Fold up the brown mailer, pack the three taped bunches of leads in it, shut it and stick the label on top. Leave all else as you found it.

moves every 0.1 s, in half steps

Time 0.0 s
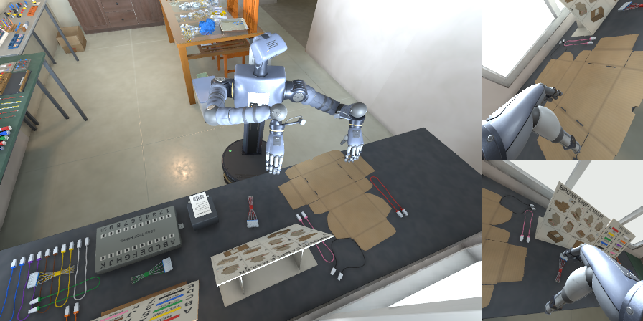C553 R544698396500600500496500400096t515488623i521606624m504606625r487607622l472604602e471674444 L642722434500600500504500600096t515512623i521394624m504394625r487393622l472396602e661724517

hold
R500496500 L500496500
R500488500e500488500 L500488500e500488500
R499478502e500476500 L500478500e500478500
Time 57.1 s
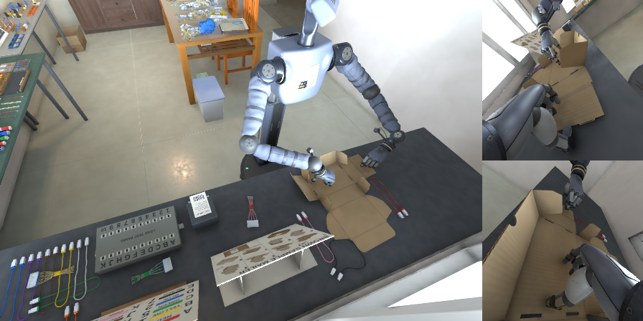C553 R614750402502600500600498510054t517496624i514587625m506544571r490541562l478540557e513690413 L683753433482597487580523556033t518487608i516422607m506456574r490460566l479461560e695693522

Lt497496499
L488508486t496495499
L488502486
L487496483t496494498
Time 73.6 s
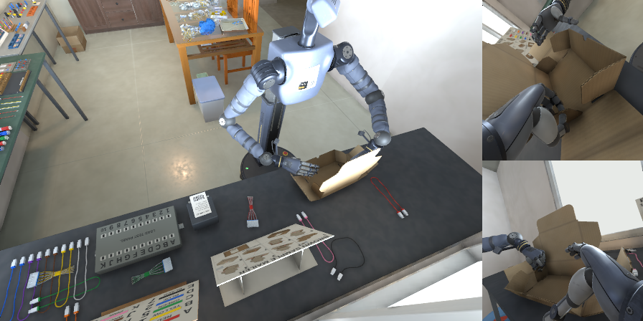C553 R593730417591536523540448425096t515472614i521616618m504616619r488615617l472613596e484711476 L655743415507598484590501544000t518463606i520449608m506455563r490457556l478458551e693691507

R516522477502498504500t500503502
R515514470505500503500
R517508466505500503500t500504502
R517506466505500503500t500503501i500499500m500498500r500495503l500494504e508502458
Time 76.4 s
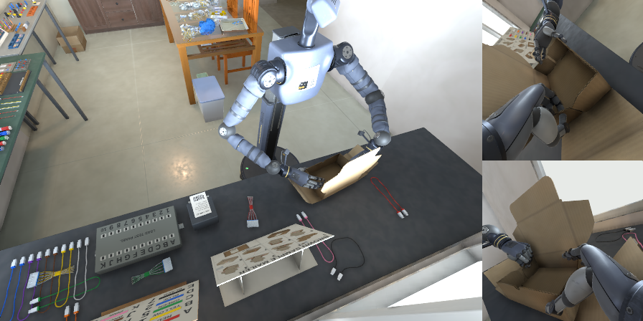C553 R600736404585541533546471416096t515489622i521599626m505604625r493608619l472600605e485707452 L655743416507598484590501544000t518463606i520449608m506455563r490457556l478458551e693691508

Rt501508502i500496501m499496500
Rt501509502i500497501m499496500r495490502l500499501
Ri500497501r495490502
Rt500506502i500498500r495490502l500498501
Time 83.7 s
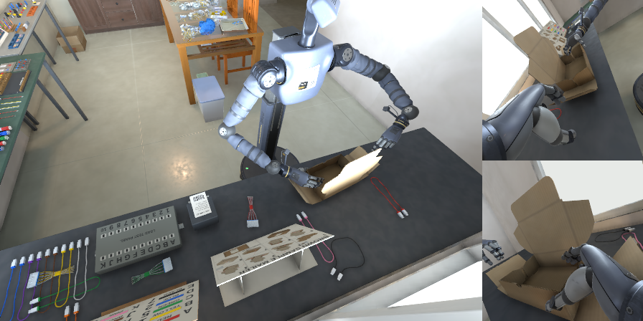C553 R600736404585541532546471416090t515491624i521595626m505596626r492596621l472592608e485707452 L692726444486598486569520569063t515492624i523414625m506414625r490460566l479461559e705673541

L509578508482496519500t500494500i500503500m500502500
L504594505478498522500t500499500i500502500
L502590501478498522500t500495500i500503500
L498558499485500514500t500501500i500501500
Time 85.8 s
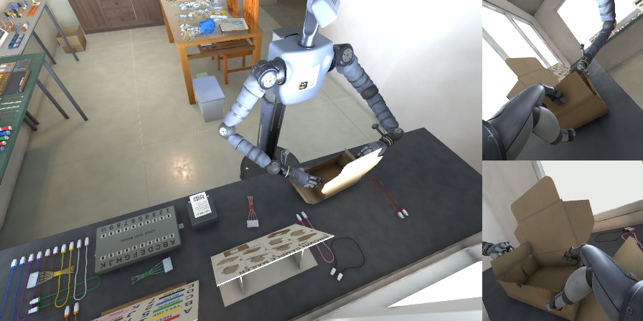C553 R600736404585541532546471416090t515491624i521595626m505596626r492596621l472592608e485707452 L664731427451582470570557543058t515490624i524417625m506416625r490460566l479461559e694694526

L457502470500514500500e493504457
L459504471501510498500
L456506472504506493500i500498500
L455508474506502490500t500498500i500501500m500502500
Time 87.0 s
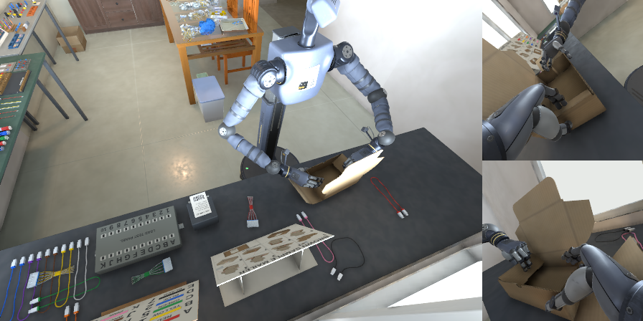C553 R600736404585541532546471416090t515491624i521595626m505596626r492596621l472592608e485707452 L651739420492600496588509547032t515474623i523428625m506427624r490459561l479460555e695688507

L504506500507500488500t500498500r499499501l500500501
L506504501505500491500t500497500i500503500m500503500
L506504501504500493500t500497500i500503500r500500501
L504502500503500495500i500504500m500503500
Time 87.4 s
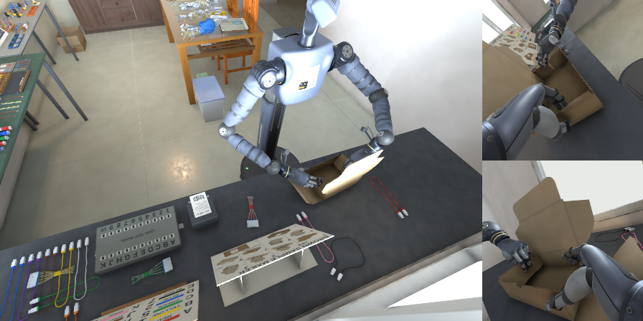C553 R600736404585541532546471416090t515491624i521595626m505596626r492596621l472592608e485707452 L652739421498600499588502547027t516471623i523429625m506429624r490459562l478460556e696687505

L504502500502500497500t500498500m500503500
Lt500498500i500505499m500504500
L504500500501500498500t500498500i500505499
L504500500t500498499i500505499m500504499
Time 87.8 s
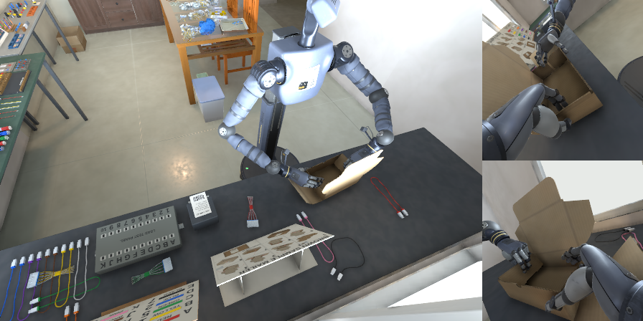C553 R600736404585541532546471416090t515491624i521595626m505596626r492596621l472592608e485707452 L652739421500600500588500547023t516469623i524431625m506430625r490459562l478460556e696686505

L504500500t500498499i500505499
hold
hold
hold
L504500500
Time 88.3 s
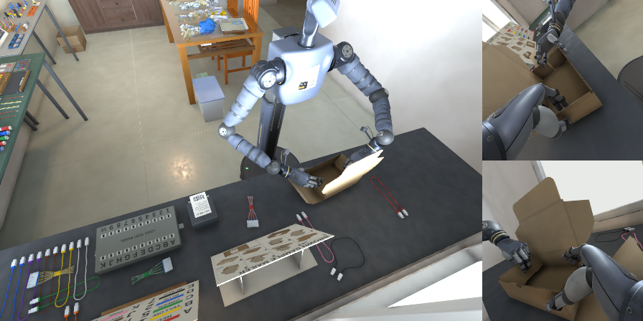C553 R600736404585541532546471416090t515491624i521595626m505596626r492596621l472592608e485707452 L653739421500600500588500547021t516467622i524431625m506431625r490459562l478460556e696686505

hold
hold
L507506500499500502500
L507512500
L506516501499500502500
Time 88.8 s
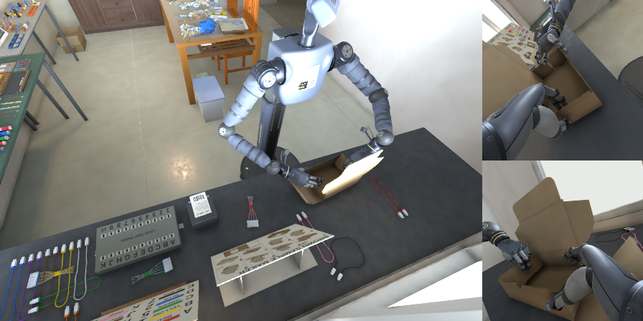C553 R600736404585541532546471416090t515491624i521595626m505596626r492596621l472592608e485707452 L653740421499600499588501547021t516467622i524432625m506432624r490459562l478460556e696687505

L508518502499500502500
L510520503501500503500
L510520503
Lr500500501
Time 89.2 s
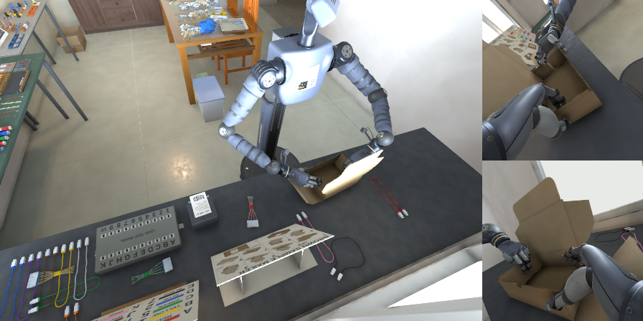C553 R600736404585541532546471416089t515491624i521595626m505596626r492596621l472592608e485707452 L653741421497600498588504546020t516467622i524432625m506432624r490459561l478460556e695687506

R504502498500500500500 L504502498500500500500
hold
L504504498m500502500
R500504500 Lt500497500i499503500m500502500
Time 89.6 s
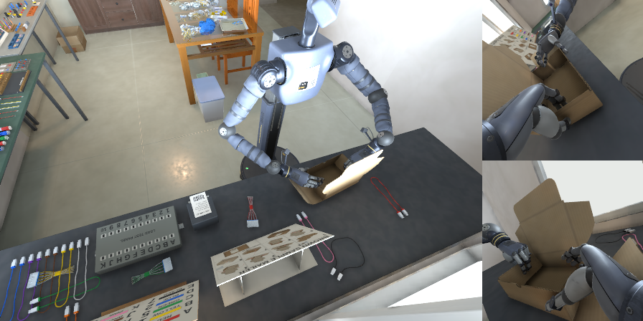C553 R600736404585541532546470416090t515491624i521595626m504596626r491593621l472592608e485707452 L653741421497600498588504546020t516468623i524433625m506433624r490459563l478460556e695688506

Li499504500r500500499
Lt500495499m500503499
Lt500493498i500506499m500504499l500500499
R500508500505500503500 L505512503t500492498m500505499r500500499
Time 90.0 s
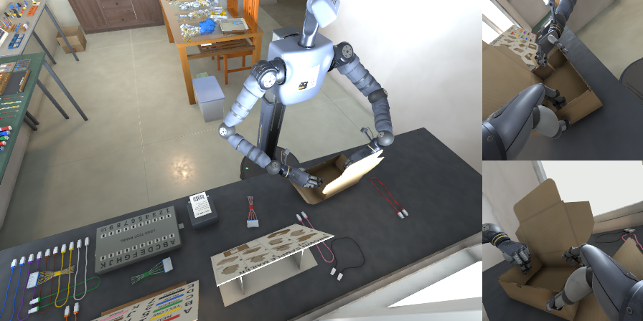C553 R600736404585541532546470416089t515491624i521595626m504596626r490593621l472592608e485707452 L653741421497600498588504546018t516467623i524434625m506434624r490459562l478460556e695687506

R497512501507498504500 L509520505502500501500t501491497i499507498
R496514502507498504500 L509522505t501490497i499507498m499505499r500499499l501499499
Rt500498500i500507499m500508500r497512500l500512494 Li499508498m499506498r500500499
Ri500505500r498508500 Lt501490497i499508498
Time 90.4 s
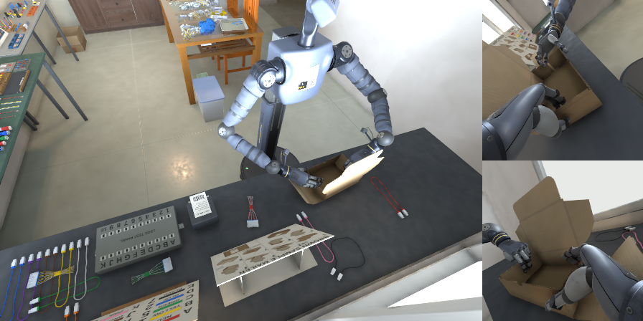C553 R600736404584542533547472416095t515490624i521599626m505601626r492599622l472596606e485706451 L653741421496600498589504546016t516465622i524435625m506435624r490458560l479459555e695688506

Ri500507499r497511500 L507522504504498498500t501489497i499509498m500506498r500500499l500500499
Rt500499500 Lt501488496m500507498
Rr495508499 Lt501487496i499509498r500500499l500500499
Rm499500500r494505499 L507520504504500500500t502486495i498510497m500507498
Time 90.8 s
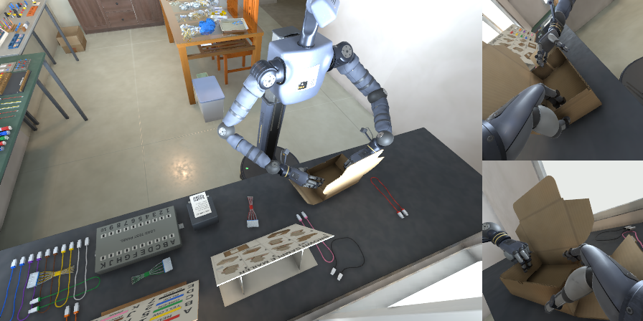C553 R600737405584542534547472416096t515489623i521604625m505605625r493606622l473601604e484706451 L653741421498600498588503547014t515465622i524435625m506435624r490457559l479459554e695688506

Rr493505499 L507522504t502485495m500508498r500500499
Rr492504499
L507522504503500499500t502483494i499511497m500509497r500500499l500499499
Rr491503499 L507526504
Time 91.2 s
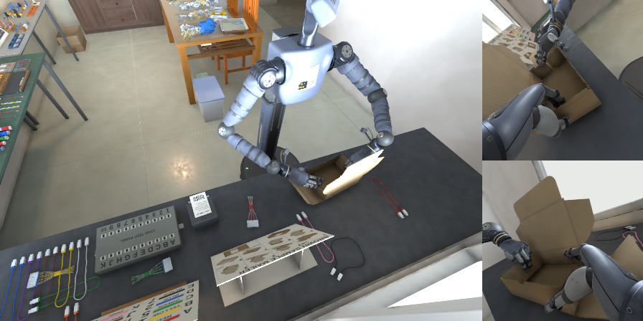C553 R600736405584542534547472416096t515489623i521604625m505605625r491606621l473601604e484706451 L653741421498600498588503547013t516464622i523436625m507436624r490457558l478459553e695688506

L505532503504500498500t502482493i499512497r500500498l500499499
Rr490502499 L505538503t502481492i498512496m499510496l500500499
Rr490502499 L505542503t502480492i498512496
Rr490501499 L507548504
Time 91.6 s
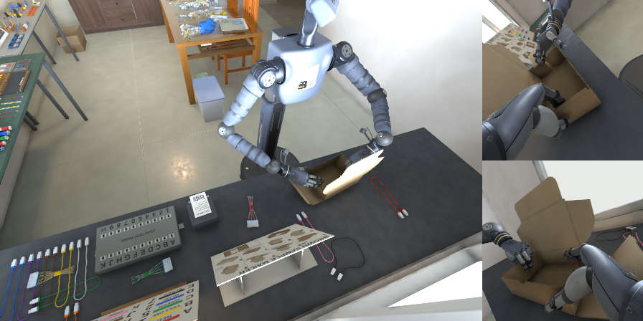C553 R600736405584542534547472417096t515489623i521604625m504605625r489607621l473601604e485706451 L653742421499600498589501546011t516464622i523438624m506438623r490456556l478459552e695688505

Rr490501500 L507552504507498500500
L509554505507498500500
hold
Rr491500500
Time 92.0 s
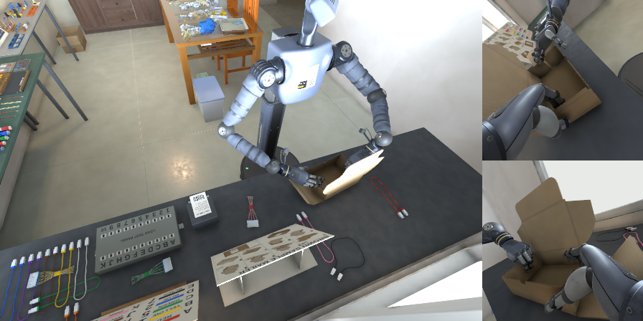C553 R600736405584542534548471417096t515489623i521604625m504605625r487607621l473601604e485706451 L653742421501600498589500546009t516465622i523441623m506441622r490456555l478459551e694688505

hold
Rr491499500
hold
Rr492499500 Lt502478491l500499499
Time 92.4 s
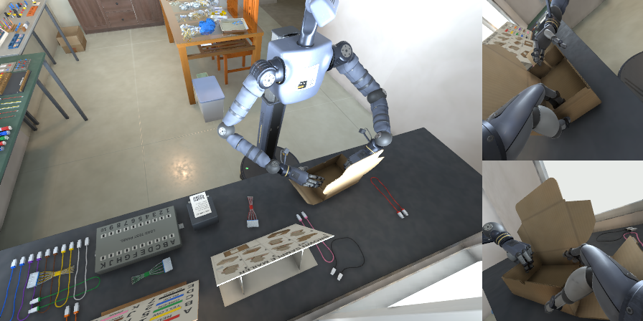C553 R600736405584542534548471417096t515489623i521604625m504605625r487606622l472601604e485706451 L653743421502600498589499546009t516465622i523441623m506441622r490456555l478459551e694688505

hold
hold
L508544507
L508536507505496507500
L509528505504496509500
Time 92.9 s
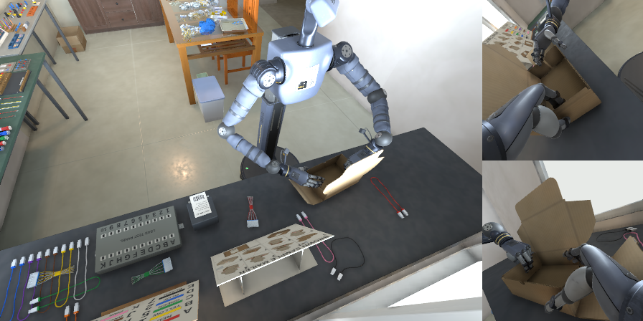C553 R600736405584542534548471417096t515489623i521604625m504605625r487605622l472601604e485706451 L653742421501600498589500546009t516465622i523441623m506441622r490456556l478458550e695688505

L509520505504498509500
L509514505502498508500r500501500
L507506504
Rr492501499 L507504504
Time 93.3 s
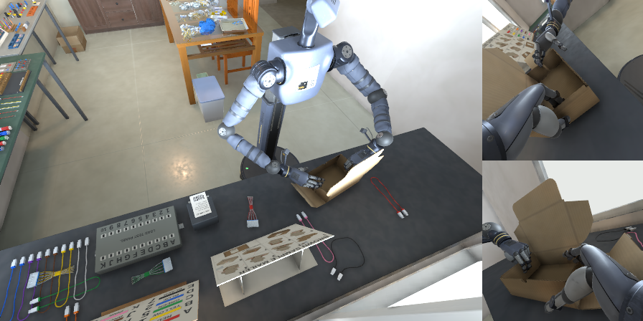C553 R600736404584542534547472417096t515489623i521604625m504605625r486606622l472601604e485706451 L653742421499600499589502546009t516463622i523439624m506440623r490456556l478458550e695688506

R500510496506502501500 Lt502477491i499513496m500509497
hold
Rr495501500 L504506500
hold
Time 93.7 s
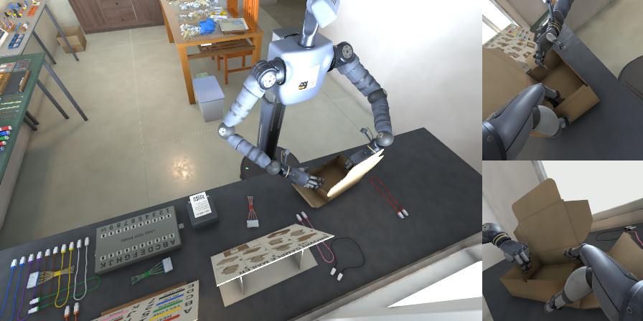C553 R600736404584542534547472416096t515489623i521604625m504605625r486605621l472601604e485706451 L654742421498600499589502546008t516463622i523439625m506440624r490456556l478458550e695688506

L502508501502498501500
Rr496501500
hold
L502514501503500502500
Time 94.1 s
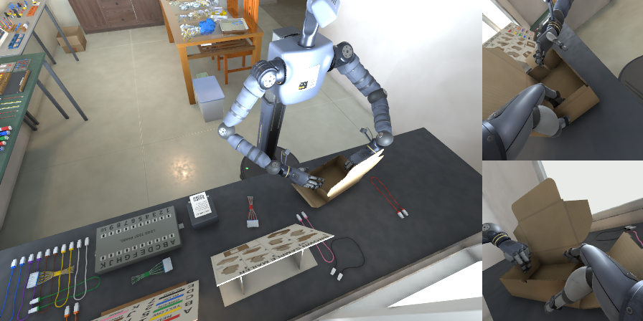C553 R600736404585542534547472416096t515489623i521604625m504605625r486606622l472601604e485706451 L653742421499600499588502547008t516463623i524439625m506441623r490456556l478458550e695688506

R498508496 L502522501
Rr496500500 L503530502503500499500
L503538502
Rr497499500 L503546502
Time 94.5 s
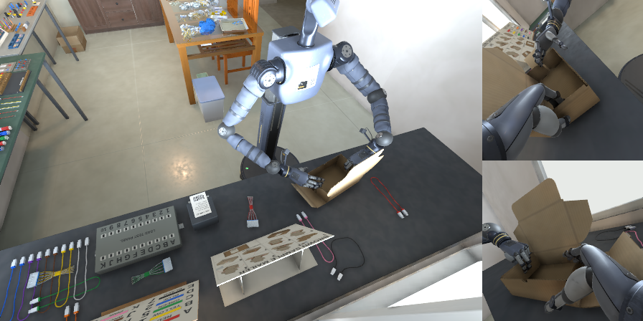C553 R600736405584542534547473416096t515489623i521604625m504605625r486606621l472601604e485706451 L653742421500600498589501546007t517464623i524441624m506442623r490456555l478458550e695688506

L503552502
L504554505506498501500
Rr498499500 L504554505
hold
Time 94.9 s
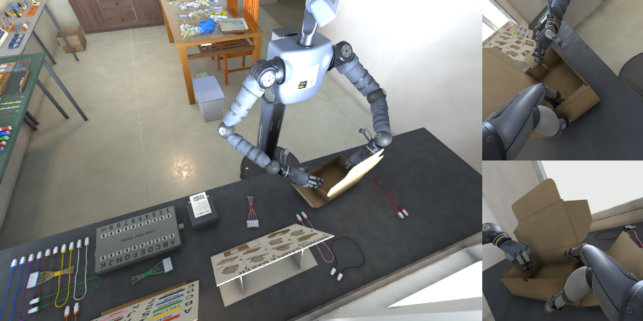C553 R599737405585541534547473416096t515489623i521604625m504605625r486606621l472602604e485706451 L653743421502600498588500547006t517465623i523443623m506444622r490457554l478458550e694688505

Rr498499501
Rr498499501
Rr499498501
hold
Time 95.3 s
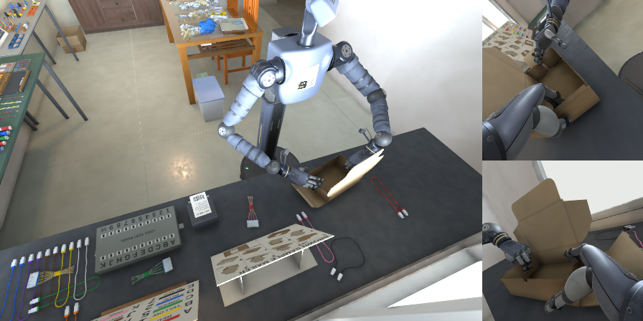C553 R599737405585541534547473416096t515489623i521604625m504605625r487606622l472602604e485706451 L653743421502600498589499546006t517465623i523443623m506444622r490457554l478458550e694688505

hold
L506542506i498507497m499504498
L506534506505498507500t501479492i499506498m499503499
L507526504504498509500t500481493i499505498m500502499
L507518504502498508500t500483494
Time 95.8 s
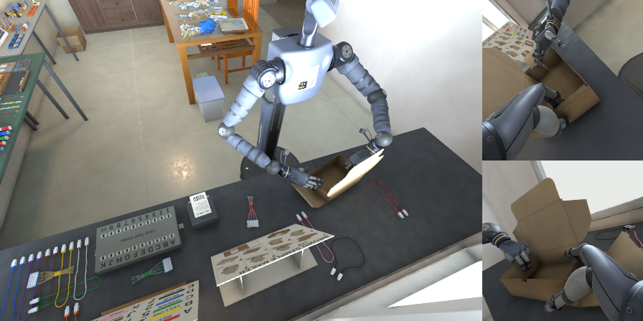C553 R600737404585541534547473416096t515489623i521604625m504605625r488604622l472602604e485706451 L653743421501600498589500546006t517465623i523443624m506444622r490457554l478458550e695688506

L507510504502498508500t500484494i499505498m500501499
L507502504t501481493i499507498m500504498
Rr497501499 Lt502477491i498510497m499507497
Li498511496
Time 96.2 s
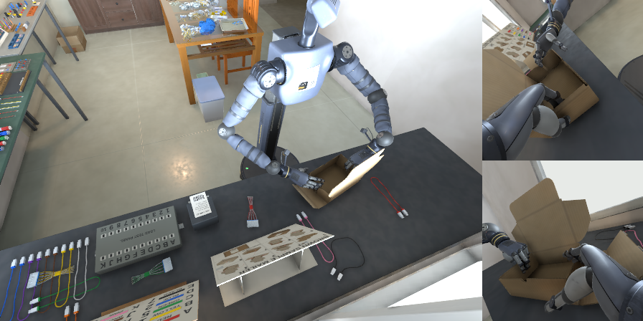C553 R600737404584542534547473416096t515489623i521604625m504605625r488604622l472602604e484706451 L654742421499600499589502546007t517464623i523441625m506442623r490456555l478458550e695688506

Lt502475489i498514495m499509496
Rr497501500 Lm500509496
L502506501t502475489m500509496
Rr496502500
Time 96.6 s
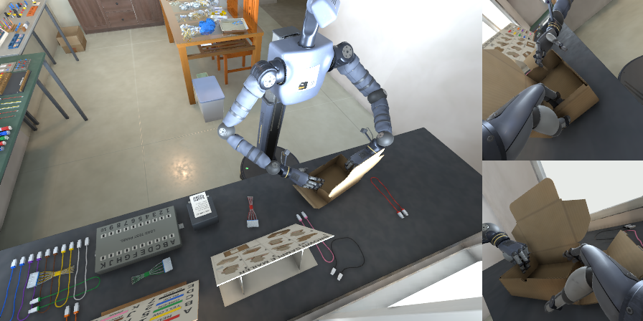C553 R600737404584542534547473416096t515489623i521604625m504605625r488604621l472602604e485706451 L654742421498600499589502546005t517463623i523442625m506444623r490456555l478458550e695688507

L502506501502498501500
L502508501
L502516501502500501500
L502524501
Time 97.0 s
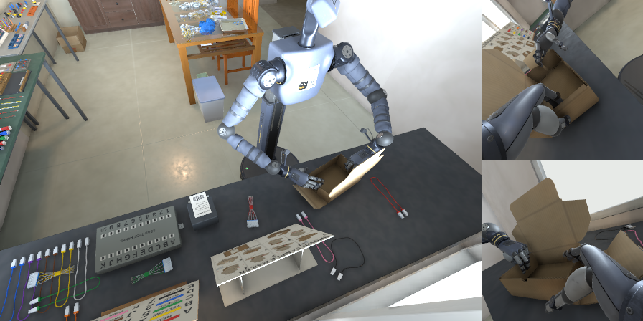C553 R600737404584542534547473416096t515489623i521604625m504605625r487605622l472602604e485706451 L654742421499600499588501547005t517463623i523443625m506444623r490456555l478458550e695688506

L502530501
L503538502503498502500
L503546502504498500500
Rr498500500l500502499 L502554504
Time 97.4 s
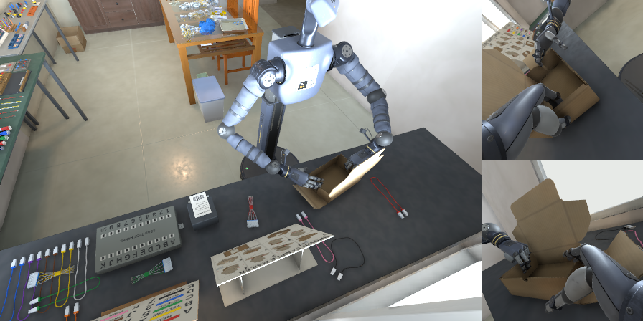C553 R600737404584542534547473416096t515489623i521604625m504605625r486607621l472602603e485706451 L654743421501600498588500547004t517464623i523444624m506446622r490457554l478458550e694688506

hold
Rr499499501l500502499
Rr499498501 L504552505t501473488i498509496
Rr499497501l500499500
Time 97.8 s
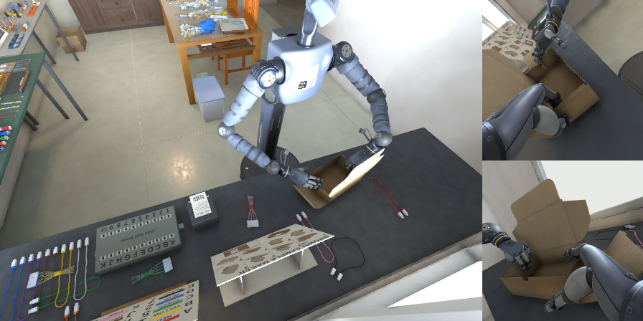C553 R599737405584542534547473416096t515489623i521604625m504605625r487607621l472604602e485706451 L654743421502600498589499546003t518465623i523446623m506447622r490457554l478458550e694688506

hold
hold
Rr499496501l500499501 L504552505507498504500t500476490i499507497m500503498
L504552505508498502500t500478492i499506498m500502499
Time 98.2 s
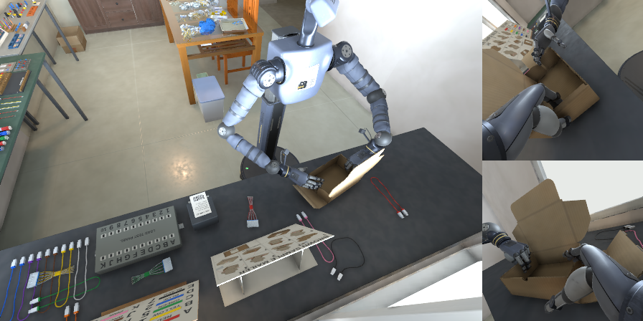C553 R599737405584542534547473416096t515489623i521604625m504605625r487607621l472603603e485706451 L654743421503600498589498546003t518465623i522445623m506447621r490457553l478458550e694688505

Rr500496501 L504552505508498502500t500479492i499505498
Rr500496501l500501500 L504550505508498502500t500480493m500501500
L506550506t500481493i500504498
Rr499496501 Lt499482494
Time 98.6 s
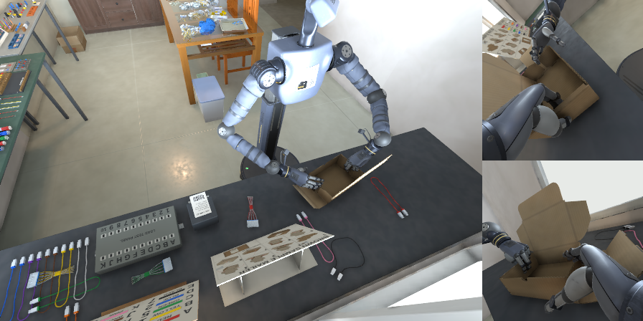C553 R599737404584542534547473416096t515489623i521604625m504605625r488606621l472602604e485706451 L654744421505600499589496546004t518465623i523445623m506446622r490457553l478458550e694688505

Rr499496501 Li500504499
Rr499495501 Lm500501500
Rl500502499
hold
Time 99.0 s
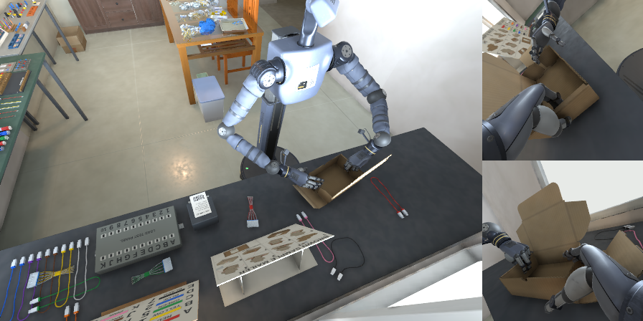C553 R599737404585542534547473416096t515489623i521604625m504605625r488605621l472603603e485706451 L654744421505600499589496546005t518466624i523446624m506446622r490457553l478458550e694688505

Rl500502499 Lt499482494
Rr499496502
L505504496502500501500i499503499
Rl500499500
Li499506498
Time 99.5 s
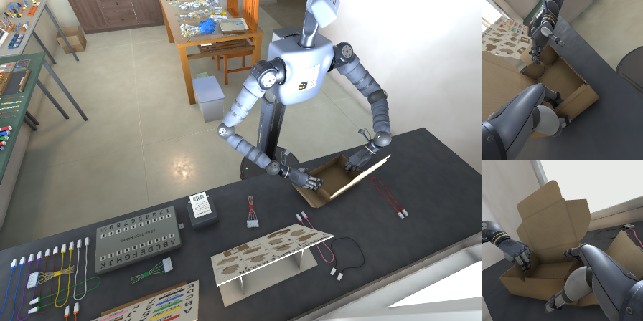C553 R600738404584542534547474416096t515489623i521604625m504605625r487603623l472604603e484706451 L654743420506600499589495546005t517464624i523444624m506445623r490457554l478458550e695688505

Rr500499500 Lm500503498
Rl500499501 Lt500484494
Rr500501499 L500500500500500500500
Li499505498
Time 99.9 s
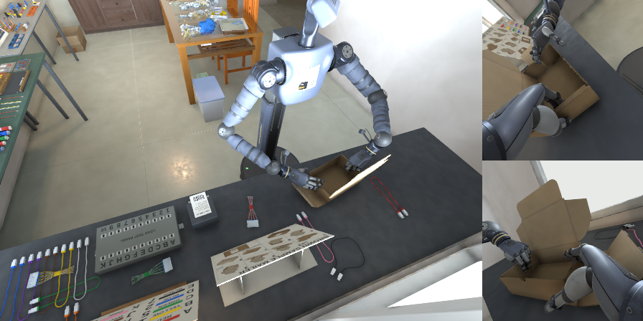C553 R600737404584542534547474416096t515489623i521604625m504605625r487603622l472603603e484706451 L654743420507600499589495546005t517464624i523444624m506445623r490456555l478458550e695688505

Rr500502499l500501500 Lt500483494i499507497m499504498
Lm499505498
Rr501502500 Lt500487496i499506498m500504499
Lt500496499i499502500m500501500
